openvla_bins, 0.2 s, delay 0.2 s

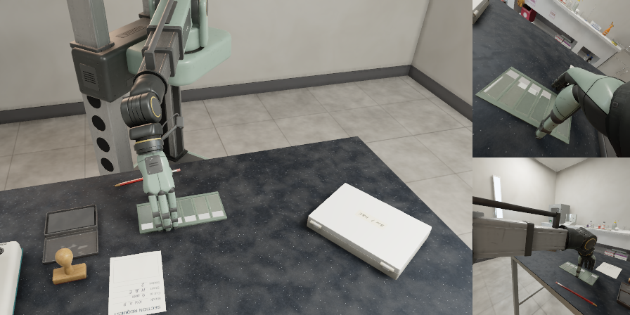R -157 116 974, 5 79 61, 28 57 -77, 96, tips 15 -11 123, 20 103 125, 4 104 126, -13 104 122. Camera 701, 2 -80 -60

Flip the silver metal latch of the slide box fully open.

128 127 127 128 128 128 255 128 128 128 127 129 128 128 128 128 128 128 128
